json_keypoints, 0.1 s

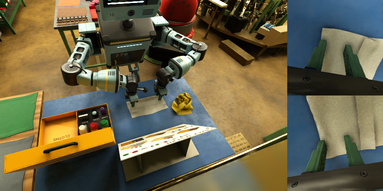R 470 -69 18, 0 0 -100, 100 2 0, 33. L 469 128 18, 0 1 -100, 100 1 0, 33. Base. Camera 991 -206 812, -56 23 -80, 31 95 6
{"right": {"points": [470.3, -69.3, 137.9, 443.9, -69.3, 17.9, 496.9, -68.4, 17.9]}, "left": {"points": [468.8, 126.6, 138.5, 495.1, 127.8, 18.5, 442.1, 127.3, 18.5]}, "base": [0.0, 0.0, 0.000]}

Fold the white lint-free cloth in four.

{"right": {"points": [470.3, -69.3, 135.9, 443.9, -69.3, 15.9, 496.9, -68.4, 15.9]}, "left": {"points": [468.7, 126.6, 136.5, 495.0, 127.8, 16.5, 442.1, 127.3, 16.5]}}
